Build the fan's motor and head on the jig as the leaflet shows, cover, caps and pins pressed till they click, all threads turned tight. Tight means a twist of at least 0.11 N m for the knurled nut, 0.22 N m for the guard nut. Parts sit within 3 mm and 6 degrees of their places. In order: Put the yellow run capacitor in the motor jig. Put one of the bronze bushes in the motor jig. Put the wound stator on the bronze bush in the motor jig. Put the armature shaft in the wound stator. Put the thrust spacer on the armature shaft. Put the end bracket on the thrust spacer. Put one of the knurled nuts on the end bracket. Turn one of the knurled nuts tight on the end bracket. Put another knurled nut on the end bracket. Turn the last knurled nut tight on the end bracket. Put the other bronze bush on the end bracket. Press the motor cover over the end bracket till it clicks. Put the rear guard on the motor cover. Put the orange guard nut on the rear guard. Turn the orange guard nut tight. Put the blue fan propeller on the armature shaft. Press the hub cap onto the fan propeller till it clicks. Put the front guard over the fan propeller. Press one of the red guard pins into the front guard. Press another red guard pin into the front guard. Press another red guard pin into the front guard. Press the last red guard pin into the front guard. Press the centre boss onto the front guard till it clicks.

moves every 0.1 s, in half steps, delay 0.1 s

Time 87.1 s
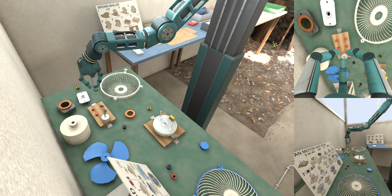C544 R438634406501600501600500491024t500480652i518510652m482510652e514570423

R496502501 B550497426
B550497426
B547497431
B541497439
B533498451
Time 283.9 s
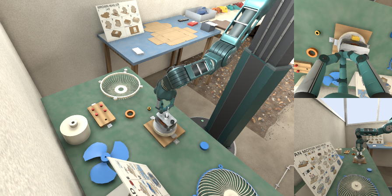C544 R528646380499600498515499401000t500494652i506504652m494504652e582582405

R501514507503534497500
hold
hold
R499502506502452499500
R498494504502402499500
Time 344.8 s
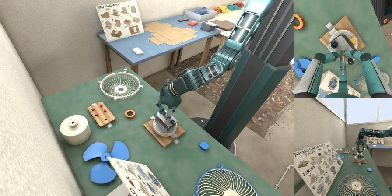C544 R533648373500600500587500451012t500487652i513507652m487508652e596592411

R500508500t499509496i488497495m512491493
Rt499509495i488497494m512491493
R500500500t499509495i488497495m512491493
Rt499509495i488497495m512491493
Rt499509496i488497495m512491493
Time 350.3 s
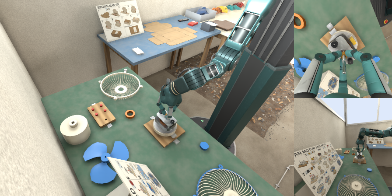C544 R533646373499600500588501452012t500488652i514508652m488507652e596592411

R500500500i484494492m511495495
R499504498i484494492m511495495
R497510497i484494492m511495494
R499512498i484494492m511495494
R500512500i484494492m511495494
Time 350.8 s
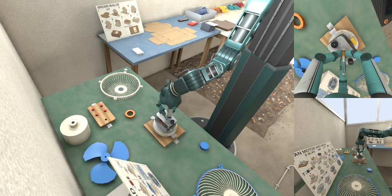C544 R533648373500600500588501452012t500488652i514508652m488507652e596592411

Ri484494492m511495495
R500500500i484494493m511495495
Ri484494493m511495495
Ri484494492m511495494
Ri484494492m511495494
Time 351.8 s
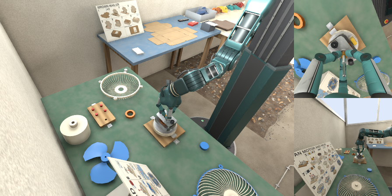C544 R533648373499600500588501452012t500488652i514508653m488507652e596592411

R497488500i484494492m511496495
Ri484494492m511496495
Ri484494492m511496495
Ri484494492m511496495
Ri484494492m512496495
Ri484494492m512496495
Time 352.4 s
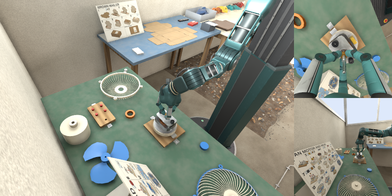C544 R533646373500600500587500451012t500488652i514508653m487507652e596592410

Ri484494491m512496494
Ri484494492m512496494
Ri484494492m512496494
R500504500i484494492m512496494
R501508502i484494492m512496494
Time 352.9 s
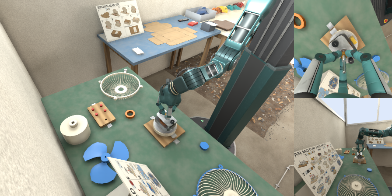C544 R533647373500600500587500451012t500487652i514508652m488507652e596592410

R503510500i484494492m512497494
R501510502i484494492m512497494
R500506500i484494492m512497494
Ri484494492m512497494
Ri484494492m512497494
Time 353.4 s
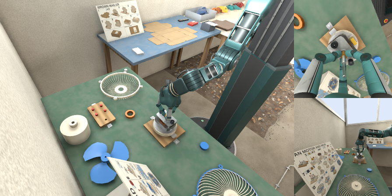C544 R533648373500600500587500451012t500487652i513508652m488507652e596592411

Ri484494492m512497494
Ri484494492m512497495
Ri484493492m512497495
Ri484493492m512497495
Ri484493492m512497494
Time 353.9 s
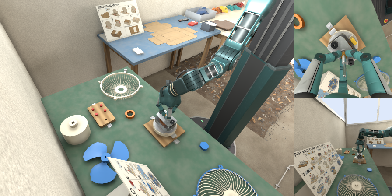C544 R533648373500600500587500451012t500487652i513508652m487507652e596592411

Rt500507496i487494493m510497495
Rt500503498i494498497m504499498
Rt500499500i501500500m499500500
Rt500499500
Rt500498500i502501500m499501500
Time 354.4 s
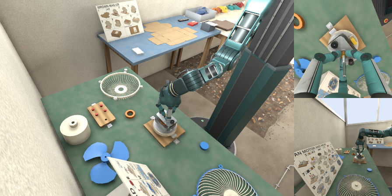C544 R533648373500600500587500451014t500486652i514508652m486508653e596592411

Rt500498500i502501500m498501500
Rt500495500i504502500m496502500
hold
Ri502501500m498501500
hold
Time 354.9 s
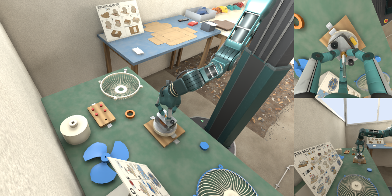C544 R533648373500600500587500451024t500480652i518510652m482510653e596592411

Rt500499500
R500488500
R500474500
R500464500
R500462500
R500470500
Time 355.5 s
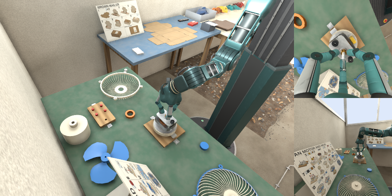C544 R533643373500600500587500451024t500480652i518510652m482510653e596592410

R500480500
R500490500
hold
hold
R498488488500490500500t500498500i501501500m498501500
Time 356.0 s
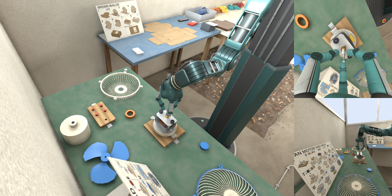C544 R533639373500600500587500451024t500480652i518510652m482510653e595592410

R497478474500478500500t500493500i506503500m494504500
R496472454500462500500t500487500i511506500m489506500
R497480440500450500500t500484500i514508500m486508500
R497504430500444500500
R495528434500446500500
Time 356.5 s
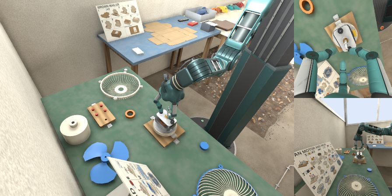C544 R532635361500600500599500483055t500463652i531518652m470518653e594589406

R496536449500456500500
R498530463498470501500
R499518480497484500500
hold
hold
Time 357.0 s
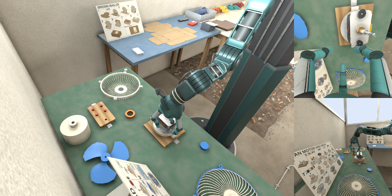C544 R532641352501600500600499508060t500462652i533519652m467519653e593587403

hold
hold
B506500497
B516500491
R497502500 B529500483
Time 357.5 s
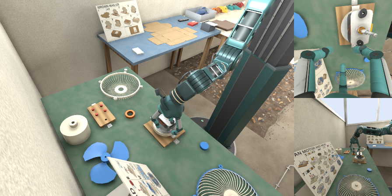C544 R531641353500600500600500507060t500462652i533519652m467519653e590588403

B540499476
R490506500 B550499471
B558498467
R496502501 B564498465
B568498462
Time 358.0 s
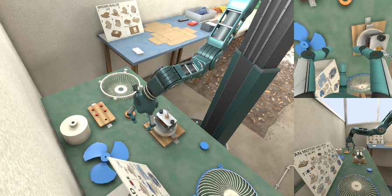C544 R498641359501600500600499497060t500462652i533519652m467519653e560588404

B569498462
B567497461
B564498463
B560498467
B552498472
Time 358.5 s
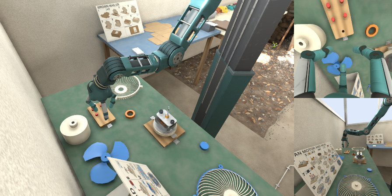C544 R450642374501600500599499483060t500462652i533519652m467519653e522588408

B543499475
B533499483
R506496498 B521499489
B509500495
hold
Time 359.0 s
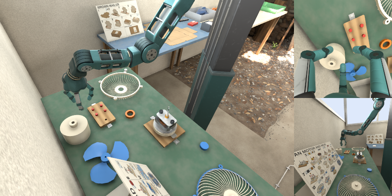C544 R431642383501600499597499477060t500462652i533519652m467519653e505587412

hold
hold
hold
hold
hold
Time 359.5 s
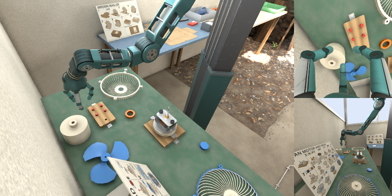C544 R432641382501600500597499477060t500462652i533519652m467519653e506588412

hold
hold
R498504486500488500500
R493512470500474500500
R486518449500460500500
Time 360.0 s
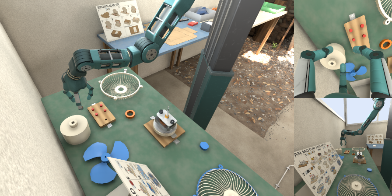C544 R432642381501600500598499482060t500462652i533519652m467519653e505587411

R482522437501450502500
R482524432500446503500
R485522435498448501500
R488516448498458501500
R491512464498470501500
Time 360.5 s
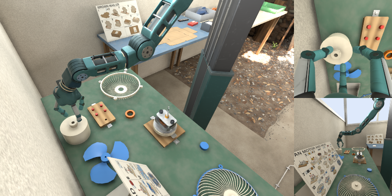C544 R428647365500600501597500525060t500462652i533519652m467519653e499580405

R495508481498484501500
hold
hold
hold
hold
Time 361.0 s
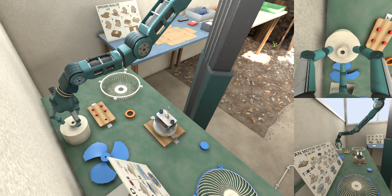C544 R427649361500600500594500535060t500462652i533519652m467519653e498578404

hold
R500516500t500505500i496498500m505497500
R499532498
R500532500t500505500i496498500
R500522500t500505500i496498500m505497500
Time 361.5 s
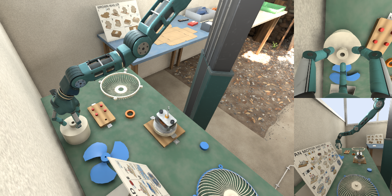C544 R427654361500600500594500535051t500466652i530517652m471517653e496576402

R500510500t500505500i496498500m505497500
Rt500505500i496498500m505497500
R500500500t500505500i496498500m505497500
Rt500505500i496498500m505497500
Rt500505500i496498500m505497500
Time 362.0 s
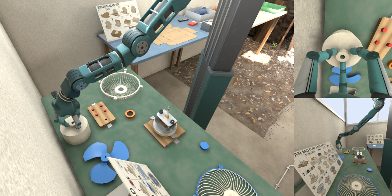C544 R427655361500600500594500535036t500474652i525514652m478513653e495575402

Rt500505500i496498500m505497500
Rt500501500i496498500m505497500
Rt500499500i496498500m501500500
Ri496497500
Rt500508498i493496497m509495496
Rt500514495i486492493m517490492
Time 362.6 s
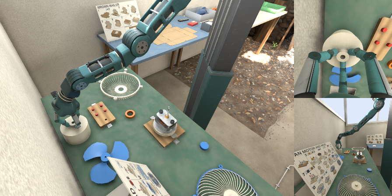C544 R427655361499600500594500535029t500476653i520511653m481511653e495575402

Rt500512495i488493493m516491492
Rt500513494i486492492m517490491
hold
Ri486492493
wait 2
R500496500
R502490499
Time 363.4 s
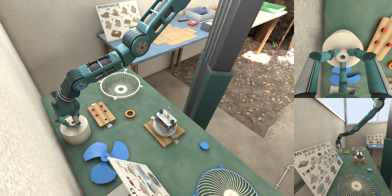C544 R427655361500600500594500535026t500478652i519511652m483510653e496575402

R515480496500498500500
R534470490
R566466482500496500500
R592468473500494500500t500515494i485491492m519490490
R608474467502494499500t500516493i483490491m521489488
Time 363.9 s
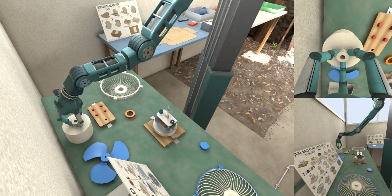C544 R436649359499600500593501537026t500478652i519511652m483510653e508586405

R605476467502494499500t500518492i481489489m523488486
R585482474500494500500m523488486
R560490481499496498500m522488487
R529496491m522488487
R510498497
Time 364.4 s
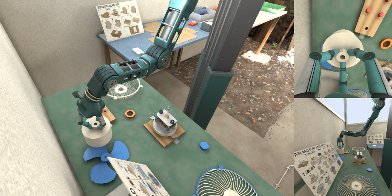C544 R458645352500600500591501541026t500478652i519511651m483510652e520593407

R499498498
hold
hold
R500488500e500488500
R500472500e500472500
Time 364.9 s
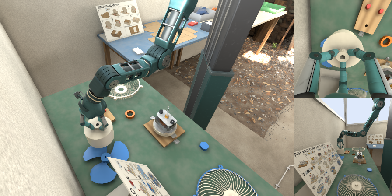C544 R458644352500600500591500541026t500478652i519511651m483510652e520592407

R500456500e500458500
R500454500e500454500
R501460502e500458500
R501476502e500474500
hold
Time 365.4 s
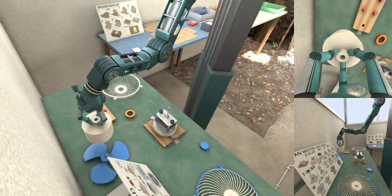C544 R458634352500600500591500541026t500478652i519511651m483510652e520582407

hold
hold
hold
R521488506500498500500t500518491i482489490m523488487
R546478511500496500500m523488487
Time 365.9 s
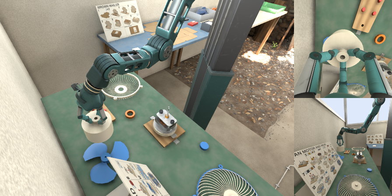C544 R459633352500600500591500542026t500478652i519511651m483510652e520582408

R575468521500494500500m523488486
R591460525500494500500m523488486
R602456529500492500500m523489486
R605454527502492499500m523489486
R607454528502492499500m523489486
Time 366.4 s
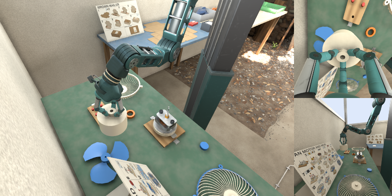C544 R479625358499600499589501547026t500478652i519511651m483510652e534589418

R605456527502492499500m523489487
R605458527502492499500m523489487
R608458527502492499500m523489487
R610462529500492497500m523489487
R610468529500492497500m523489487
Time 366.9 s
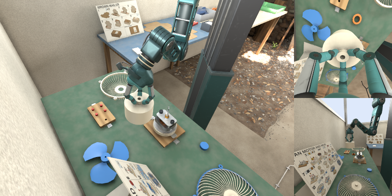C544 R507613365499600500585501553026t500478652i519511651m483510652e544592427

R608476530502492499500i482490491m523489487
R603486527502492499500m523489487
R582494520502494499500m523489487
R560500515503496497500m523489487
R532502507m523489487
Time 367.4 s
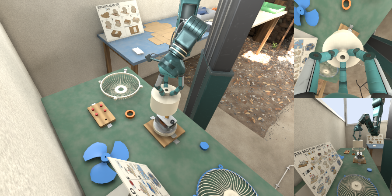C544 R531609372498600500582501558026t500478652i519511652m483510652e548592434

R511502501500498497500t500519491m523489487
Rm523489487
Rm523489487
Rm523489487
Rm523489487
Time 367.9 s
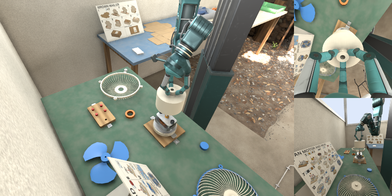C544 R534609373500600500581500559026t500478652i519511652m483510652e548592435

Rm523489487
Rm523489487
R500502500m523489487
R500524503498500501500m523489487
R500552503497500503500m523490487
R501576504m523490487
R501586502m523490487
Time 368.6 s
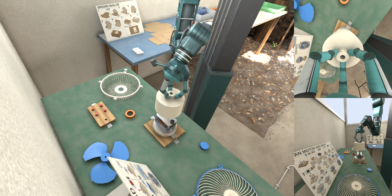C544 R534619373499600499581501559026t500478652i519511652m483510652e548592442

R501590502m523490487
R500590500m523490487
R500578500m523490487
R498560501m523490487
R500532500m523490487
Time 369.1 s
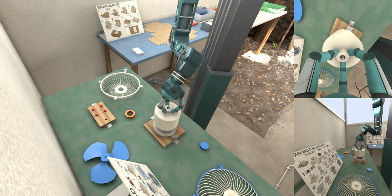C544 R534640373499600499581501559026t500478652i519511652m483510652e548592449

Rm523490487
Rm523490487
Rm524490487
Rm524490487
R498502501m524490487
R498506501m524490487
R500508500m524490487
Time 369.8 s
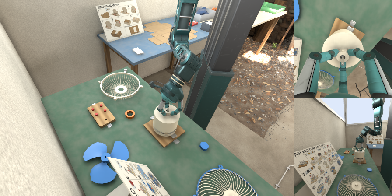C544 R534642373499600499581502559026t500478652i519511652m483510652e548591450

R500508500m524490487
R500508500m524490487
R500508500m524490487
Rm524490487
Rm524490487
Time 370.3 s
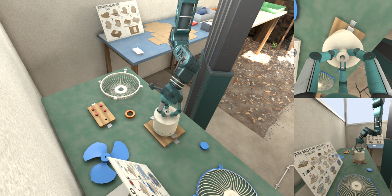C544 R534644373499600499581502559026t500478652i519511652m483510652e548591450

Rm524490487
Rm524491487
R501502502m524491487
R500510503t501519491m524491487
R501520504t501519491m524491487
R501528507t501519491m524491487
R500536510t500518492i481489489
hold
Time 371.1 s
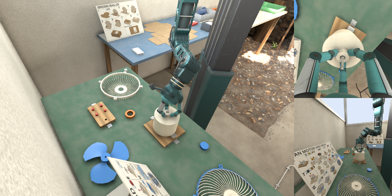C544 R534645373499600497581503559025t500478652i519511651m483510651e548591451

R500534510
hold
hold
R499518506t500509497i490494496m511493495
R498504501t500500501i499500500m501500500
R500500500t500499500i501500500m499500500
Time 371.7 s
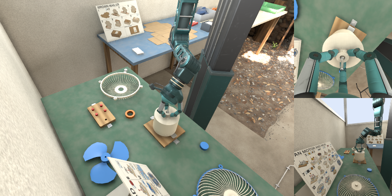C544 R534645373499600498581502559027t500477652i519511651m482510652e548592450

R500496500t500498500i501501500m499501500
R500478500t500498499i501501499m499501499
R500462500t500498499i502501499m498501499
R500470500t500494500i506504501m493504500
hold
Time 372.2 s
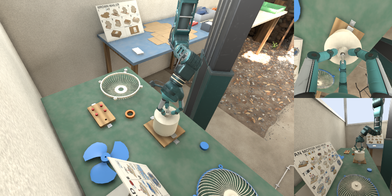C544 R534639373499600499581502559038t500472652i524514651m477513651e548592449

R500500500
Rm497502501
R498496501t500497500i503502500m496502500
R493472504500504500500t500492500i508504500m492505500
R482448510500510500500t500486500i512507500m488507500
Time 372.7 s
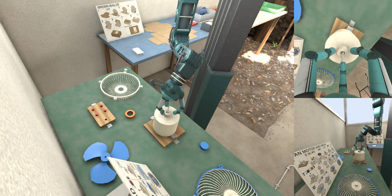C544 R533637374499600499581502558050t500466652i529517652m471517652e548592449

R449434527500524500500t500483500i515509500m485509500
R415438545500538500500t500482500i516509500m484509500
R395462561500548500500t500482500i517510500m484509500
R390490571500552500500t500482500i517510500m484510500
R393522578503552500500t500483500i516509500m484509500
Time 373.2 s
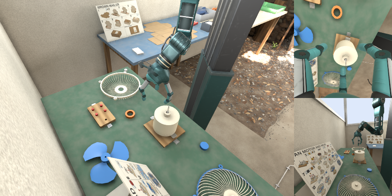C544 R513625385499600498596501528103t500439653i552530652m449530652e552592449

R399546582503550500500
R403558583501550502500
R405558586501550502500
R409556588501546502500
R412552594501546502500
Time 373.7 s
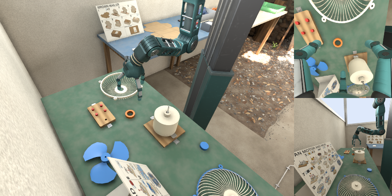C544 R488638406500600499599500485127t500428653i562536652m438536652e557592444

R415548602503544503500
R419544606503544503500
R423542611501542502500
R427540613501540502500
R432540616501538502500
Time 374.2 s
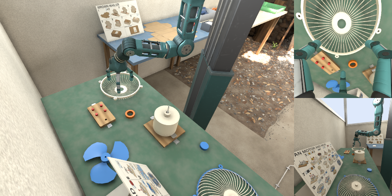C544 R467649434500600499586500449127t500428653i562536652m438536652e548592437

R437538618503536500500
R441538620503534500500
R450536615501532502500
R461530594501526502500
R474522569503518500500
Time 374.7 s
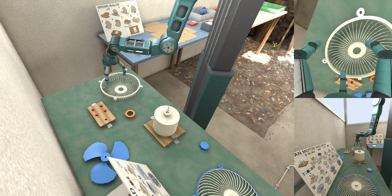C544 R454658462500600499568499427127t500428653i562536652m438536652e530591440

R487512537
hold
R500500500501500502500
hold
hold
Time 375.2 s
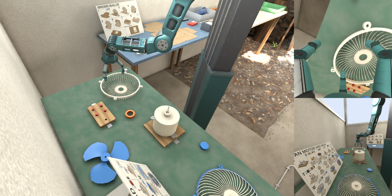C544 R452659467500600500565500424127t500428653i562536652m438536652e527590441

hold
R500514500491500492500
R500526500483500486500
R497532500485500489500
R497534500
